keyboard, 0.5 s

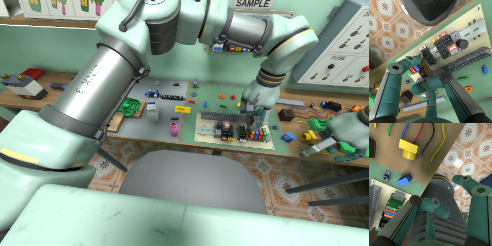R 432 391 177, 0 100 0, -13 0 -99, 78, tips 0 26 105, 50 29 147, -50 29 147. L 219 365 272, 1 100 -9, -99 2 16, 45, tips 0 -27 106, 29 -13 149, -30 -12 149. Base. Head 7 55. Camera 470, 0 82 58, 100 0 0

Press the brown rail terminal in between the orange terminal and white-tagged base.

R> thumb 0 0 2 L> d7 f17 s1 x15
